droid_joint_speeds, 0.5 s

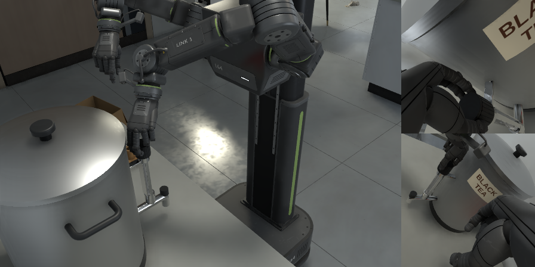R joints 119 51 -95 115 99 -65 26, 474 -108 343, 0 0 -100, 75 66 0, 21, tips 13 16 105, 13 63 105, 6 36 62, -8 34 56, -18 32 50. L joints 135 18 -133 100 92 -69 105, 559 118 271, -1 0 -100, -84 -55 0, 34, tips 14 -14 105, 20 -60 106, 5 -61 105, -8 -34 55, -18 -32 50. Torso joints 682. Base. Camera 957 815 875, -52 -62 -59, -74 67 -4

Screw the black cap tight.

[0.00, 0.00, 0.00, 0.00, 0.00, 0.00, 0.00, 0.73, 0.000, 0.000, 0.000, 0.000, 0.000, 0.000, 0.000, 0.000, 0.000, 0.000, 0.000, 0.000, 0.000, 0.000, 0.000, -0.47, 0.68, 0.55, -0.11, 0.49, 0.57, -2.75, 0.79, 0.001, -0.027, -0.006, -0.002, 0.013, -0.004, 0.000, 0.013, -0.004, 0.000, 0.000, -0.006, 0.001, 0.000, -0.004, 0.000, 0.000, 0.000, 0.000]
